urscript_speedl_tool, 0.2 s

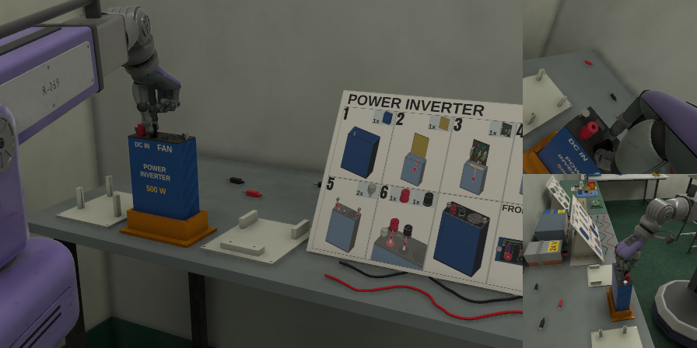R -219 317 1360, 0 100 0, 27 0 96, 0, tips 16 36 123, 16 61 122, 7 34 81, -8 30 74, -18 32 64. Base. Camera 535, -1 29 96, 100 2 0

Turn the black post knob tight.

speedl(in_tool([0.000, 0.000, 0.000, 0.00, 0.00, 0.00]), a=5)
rq_move(255)
set_thumb([-0.013, -0.082, 0.024])
set_index([-0.008, 0.076, 0.019])
set_middle([0.000, 0.000, 0.000])
set_ring([0.000, 0.000, 0.000])
set_little([0.000, 0.000, 0.000])
set_base([0.000, 0.000, 0.00])
